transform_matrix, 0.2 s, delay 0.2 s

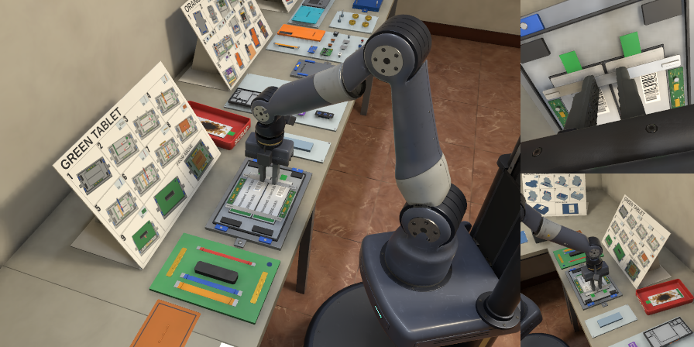R 356 -274 810, 0 0 -100, -86 50 0, 22. Camera 541 625 1673, -13 -72 -68, -98 18 0
matrix: -0.503 -0.864 0.000 0.356 -0.864 0.503 0.002 -0.274 -0.002 0.001 -1.000 0.810; gripper: 0.022

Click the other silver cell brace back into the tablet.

matrix: -0.503 -0.864 -0.002 0.356 -0.864 0.503 0.003 -0.273 -0.002 0.003 -1.000 0.819; gripper: 0.021
